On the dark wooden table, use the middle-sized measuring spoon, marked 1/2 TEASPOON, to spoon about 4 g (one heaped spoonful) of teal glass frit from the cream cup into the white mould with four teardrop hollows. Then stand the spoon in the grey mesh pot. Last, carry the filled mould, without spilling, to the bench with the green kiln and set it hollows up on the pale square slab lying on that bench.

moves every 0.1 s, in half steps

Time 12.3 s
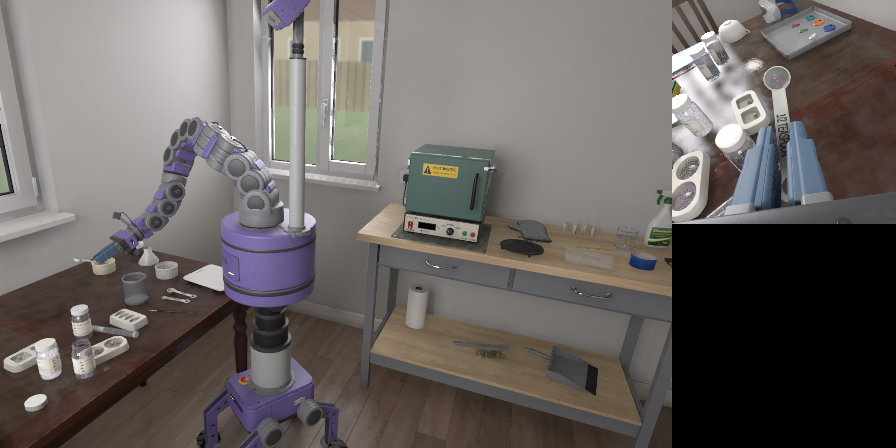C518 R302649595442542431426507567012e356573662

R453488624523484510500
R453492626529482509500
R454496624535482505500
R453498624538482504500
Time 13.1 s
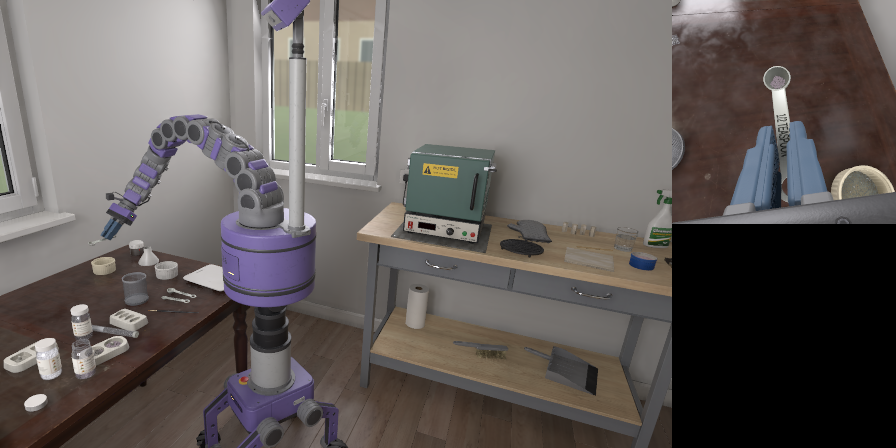C518 R282651649459577450411477539012e343555670

R461528602544492492500
R463536595544494492500
R465548586540498494500
R471562576536500495500
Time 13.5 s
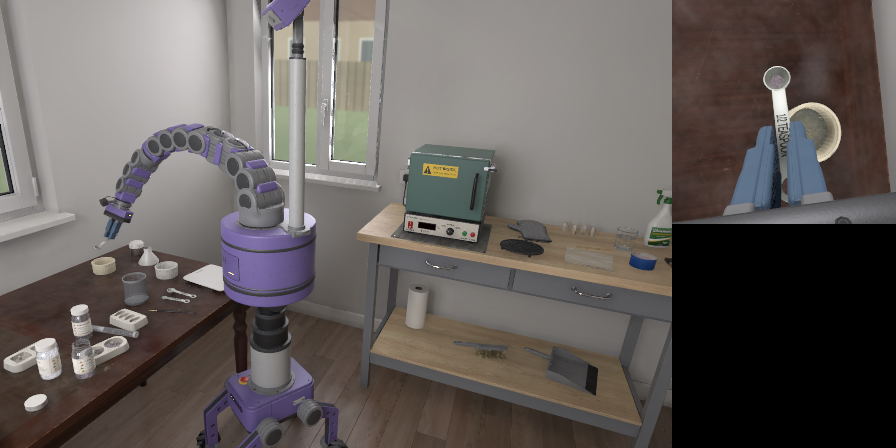C518 R274661670467591474408474528012e337561672

R476566564532502496500
R482560550526504497500
R488542532520502499500
R496526518512500499500
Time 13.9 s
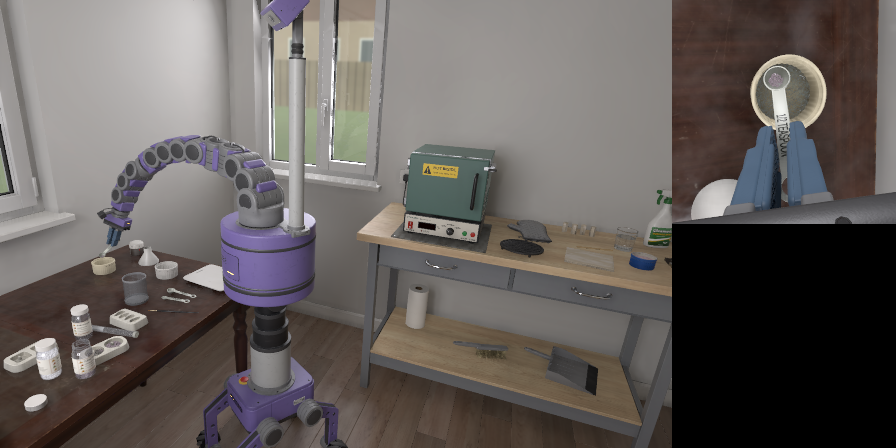C518 R269672680468594491407471524012e333573672

R503514505506500498500
hold
hold
hold
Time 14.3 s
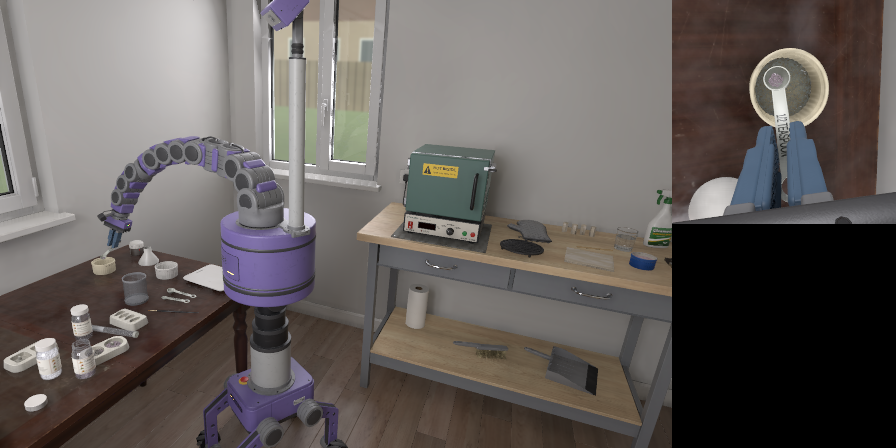C518 R269673681469595493407471524012e333574671

hold
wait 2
R503496497
hold
hold
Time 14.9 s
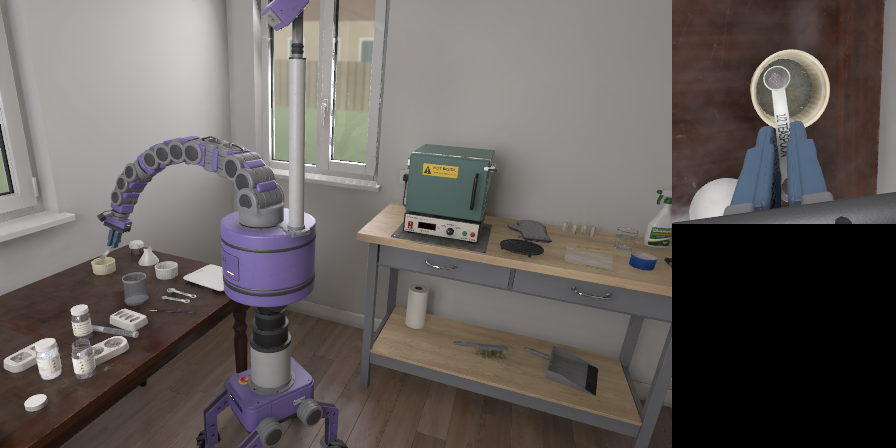C518 R269673681469595493407471524012e333574671

hold
R499498502504494499500
R495500505512484497500
R488502509522470496500
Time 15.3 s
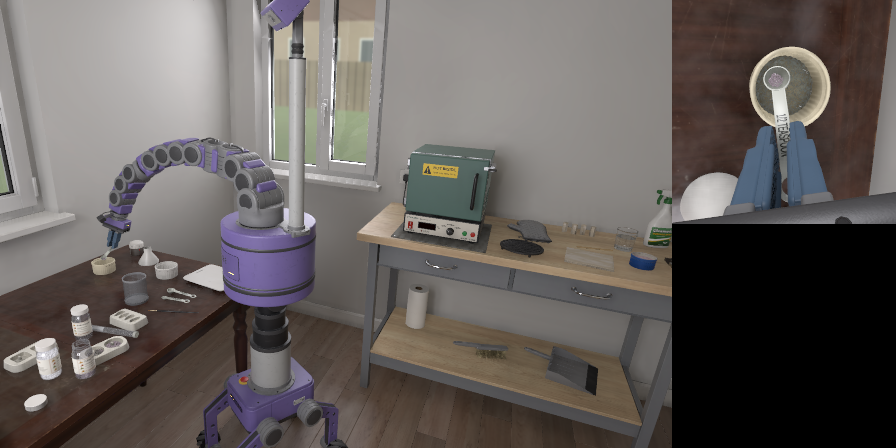C518 R268674681471596496405472514012e332575670

R483502513530458496500e489532489
R481506513536450495500
R480510511539444492500
R479510508541442491500
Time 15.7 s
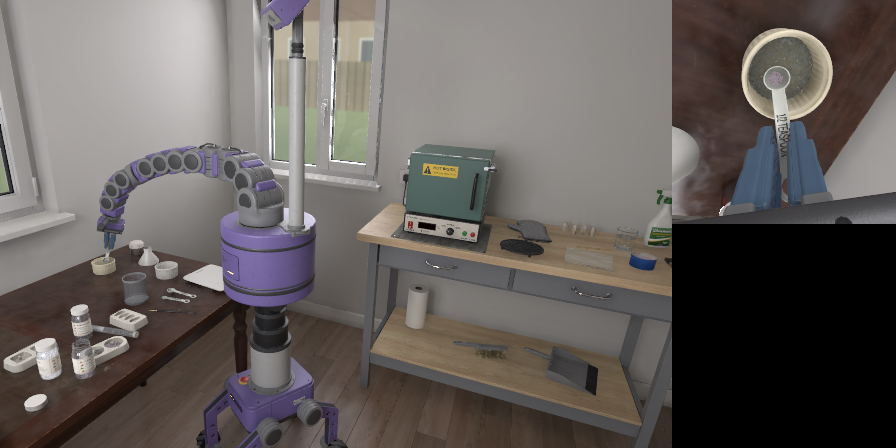C518 R263676684476596512407480469012e328582666

R483512507542446493500
R492518500542460493500
R501522487542476495500
R512514476531488498500
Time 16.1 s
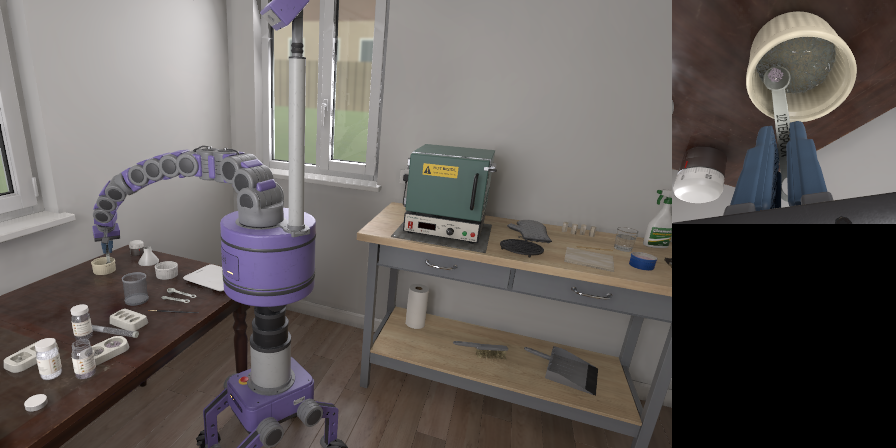C518 R261681683474591534418499442012e325587655

R521504472515498500500
R522500480504518501500
R517500487499536504500
R516500490496548507500
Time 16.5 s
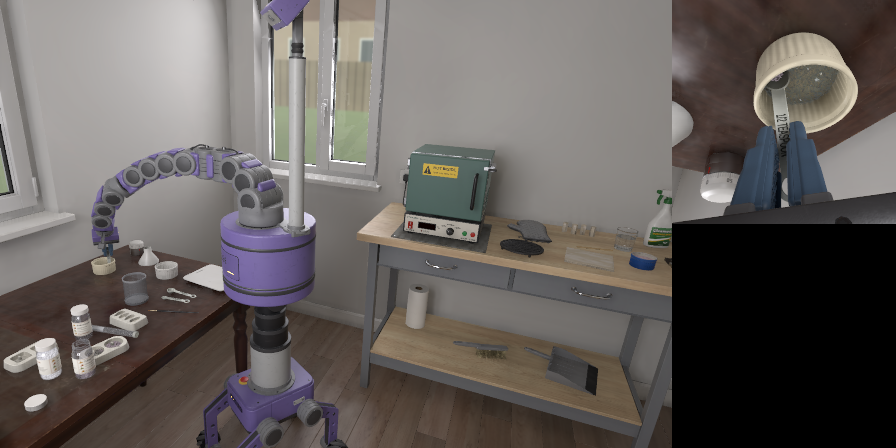C518 R265681679479589541410498457012e324586647

R516498490494554510500
R513498488496556509500
R512498484499558511500
R509498481500556515500
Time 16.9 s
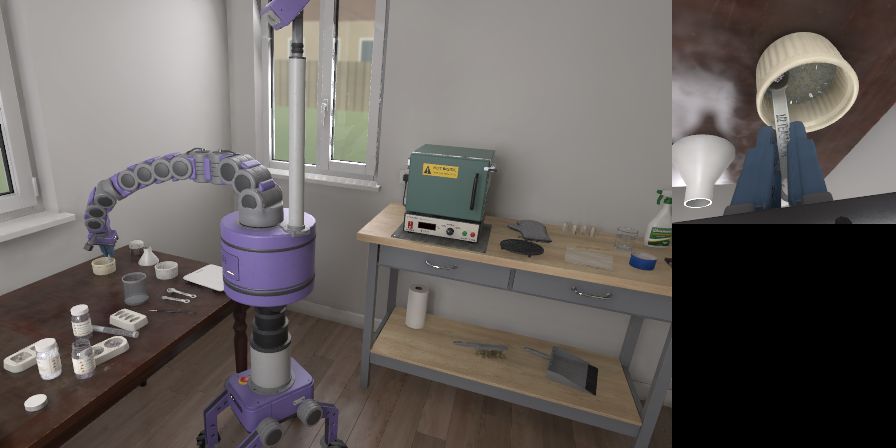C518 R267681677489589545401491494012e321589642

R507498480500552516500e498532486
R503498479495538520500
R495502483488524524500
R497506495475514521500
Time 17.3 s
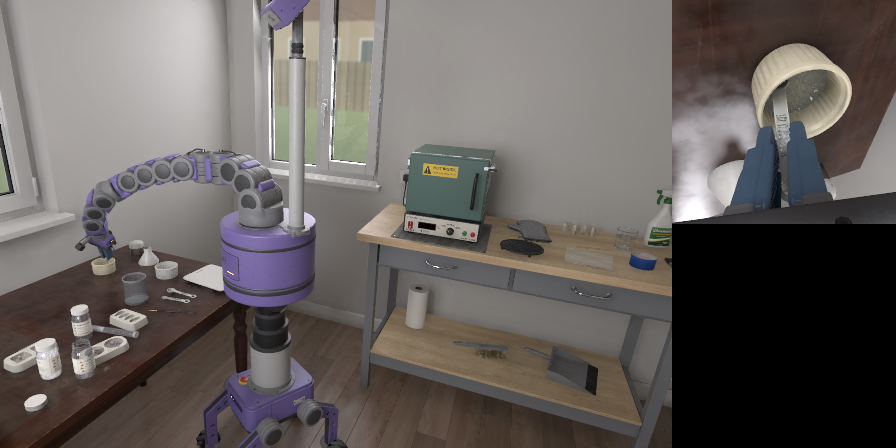C518 R267683672488590542406476525012e321590640

R500506508459508517500
R503508518450506515500
R503508518451506517500
R503508518453508517500
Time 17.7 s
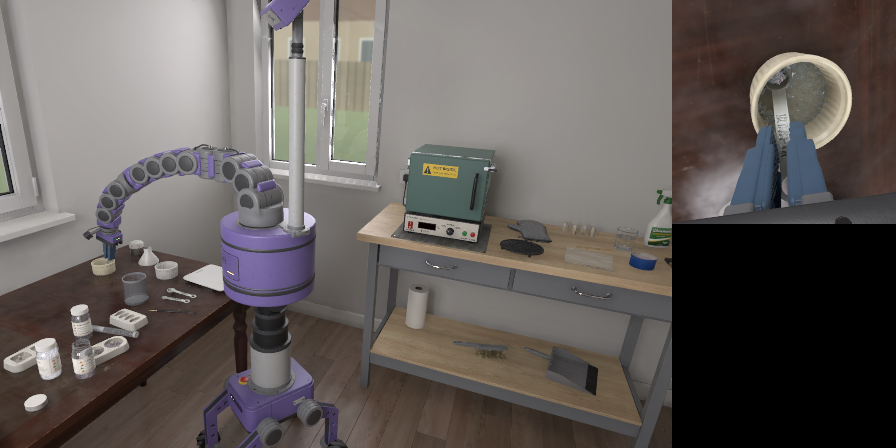C518 R267685676479597511411476539012e326585657

R505506517450508515500
R506502515448510516500
R507498512446514516500
R510494508447520518500e569566602
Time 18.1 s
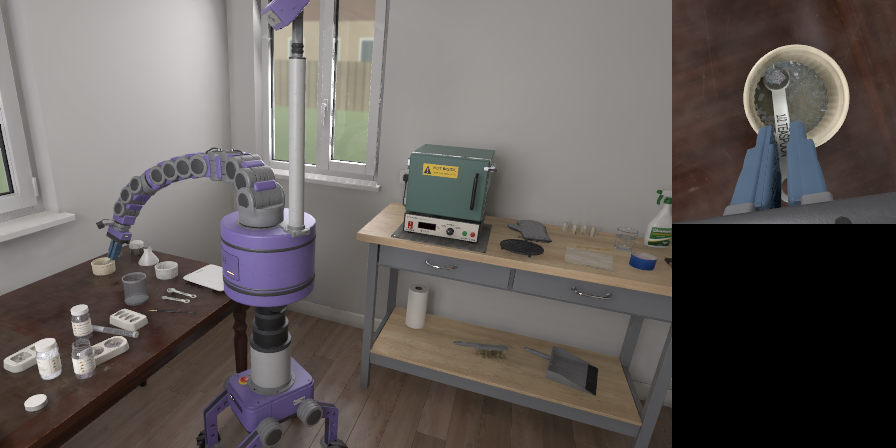C518 R268686679467592478418485556012e335592678

R512490507449524518500e569562589
R515484510450524515500e555550574
R511478520456520512500e538544564
R509482518465514507500e527534547
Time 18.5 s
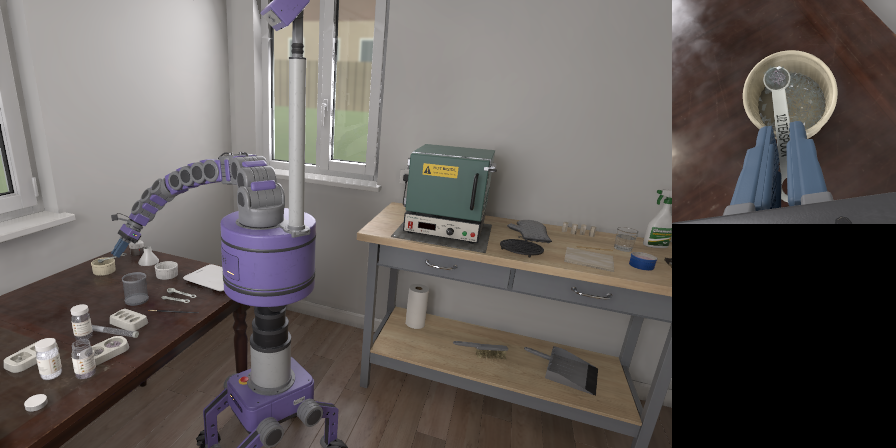C518 R271684682454577455430499572012e347601694

R507486512478508504500
R503490505490502503500
hold
hold
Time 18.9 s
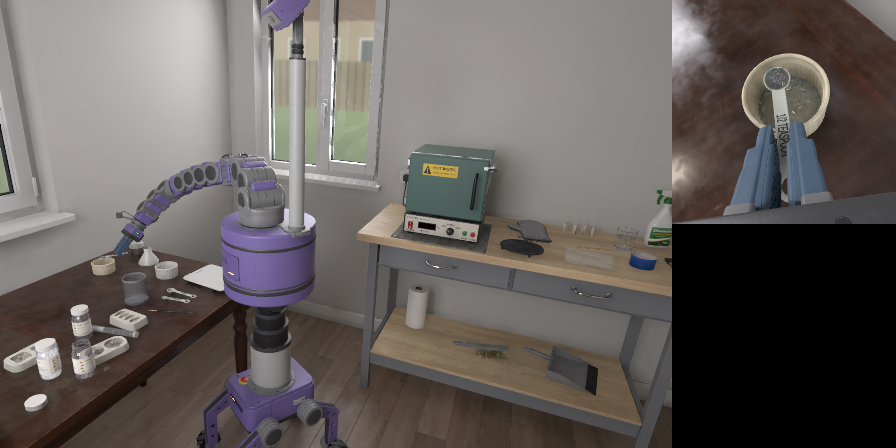C518 R271683684452573451432503573012e349604698

hold
hold
hold
hold
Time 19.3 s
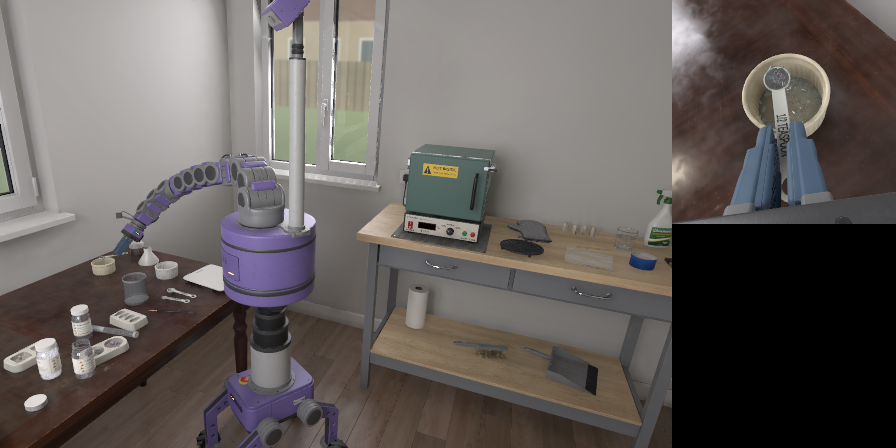C518 R271683684452573451431503573012e349604698

R504494491500498500500
R506492482500494500500e488496493
R506488467501486502500e480488487
R508484452501480502500
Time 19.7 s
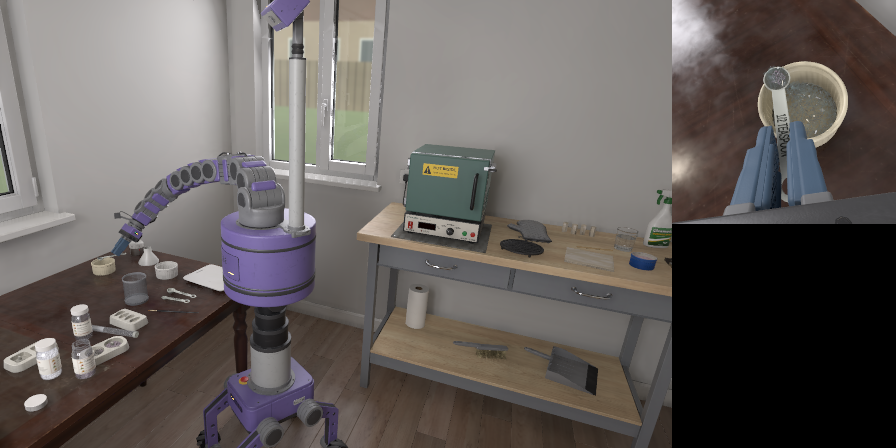C518 R272682678455572448426503568012e347601697

R512482437502472501500
R514478422502466501500
R518478414501462502500
R524478411501460502500
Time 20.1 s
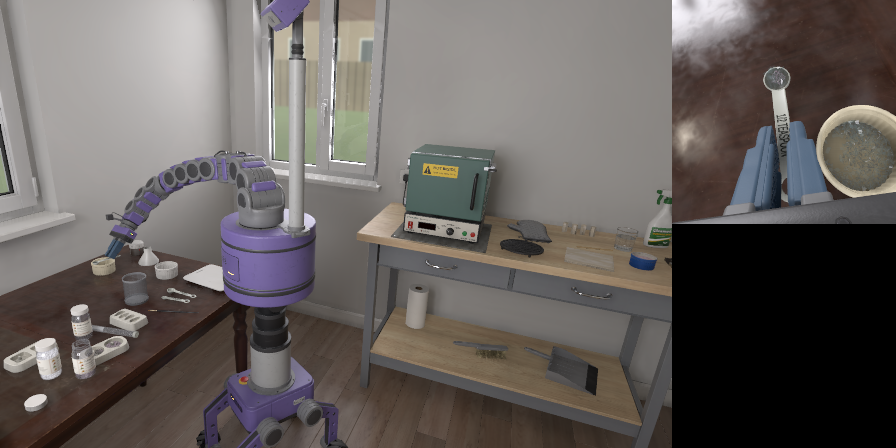C518 R275678661469573439411501546012e343597690

R526482412501460502500e481506466
R530484409500460500500e482508463
R532486411498460501500
R533488413500458500500
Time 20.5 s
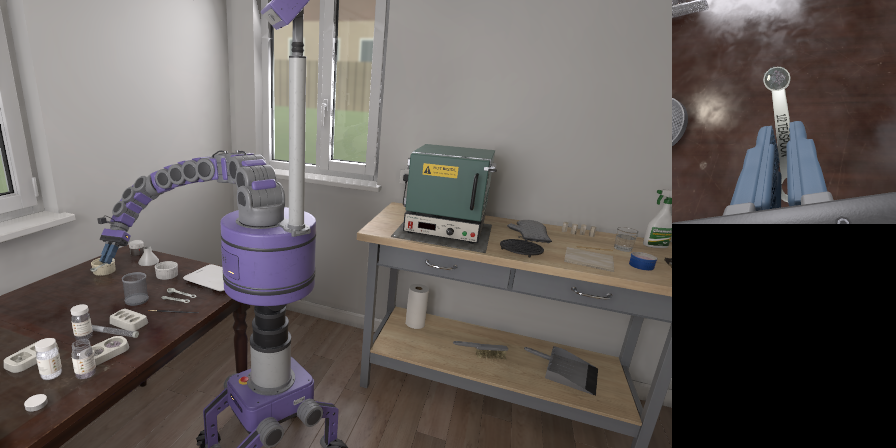C518 R281676642488573433402500518012e339596682

R536490410500458500500
R538492409500460500500
R542492410500460500500
R545496411500458500500
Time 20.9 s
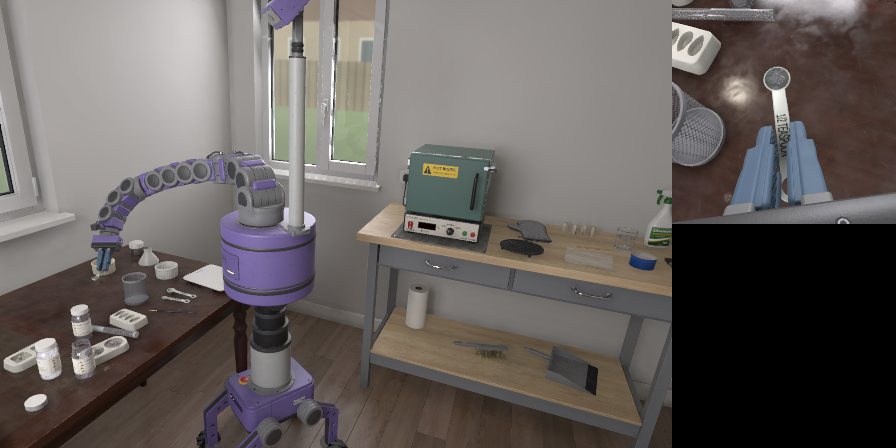C518 R289675622509574433401500487012e333596670

R547498413500458500500
R549500412500460500500
R555500413499460498500e469490423
R558502414499460498500
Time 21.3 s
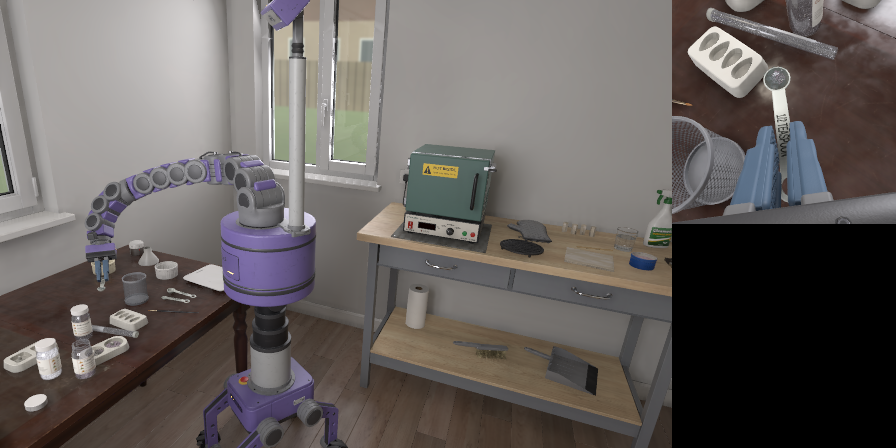C518 R300676603529574439410501457012e328595654

R557504419500462500500
R559506426501464502500
R552506440501470502500
R543504451500476500500
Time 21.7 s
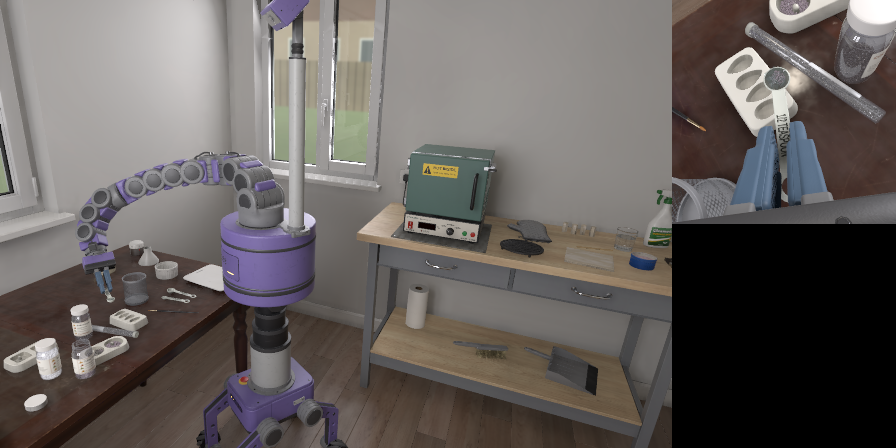C518 R311678587543574449423500436012e327594639

R529502469500484500500
R520500480500490500500
R510498491
hold
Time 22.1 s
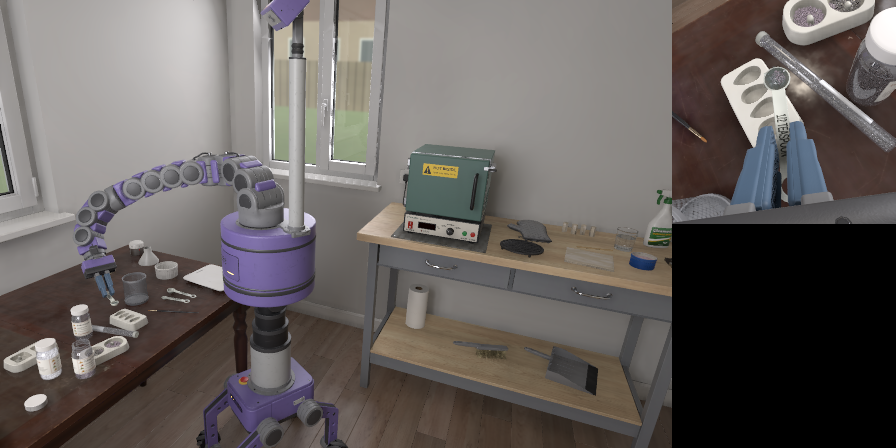C518 R314679584547574452428500431012e327595634

hold
hold
hold
hold
R502496501
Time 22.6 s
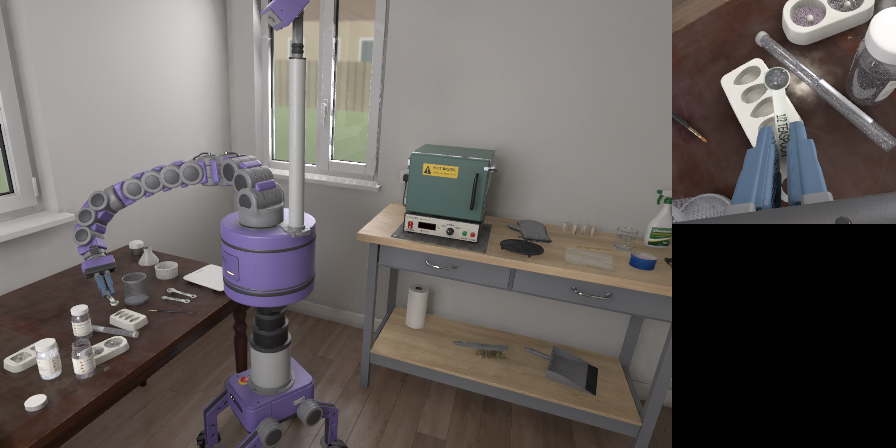C518 R314679584547574452428500431012e327595634

hold
hold
hold
R503498503503500505500
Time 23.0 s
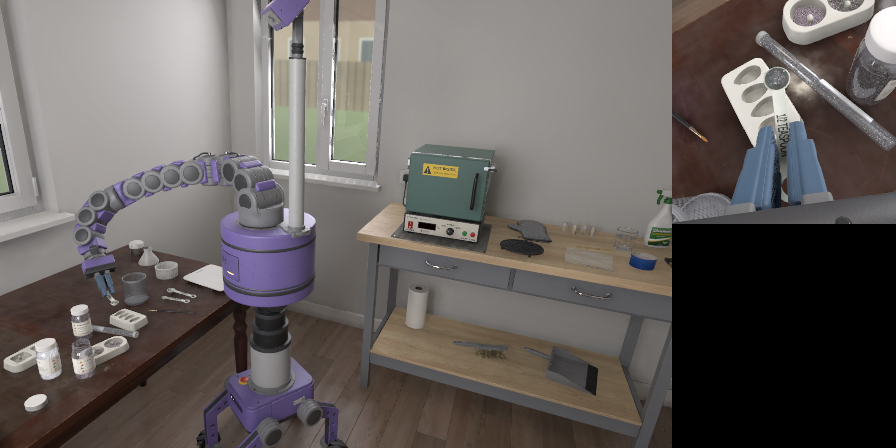C518 R314679584546575452428500431012e327595634

R504498507509500510500
R506498513519500518500
R506498515528500526500e532436458
R509498518533500531500
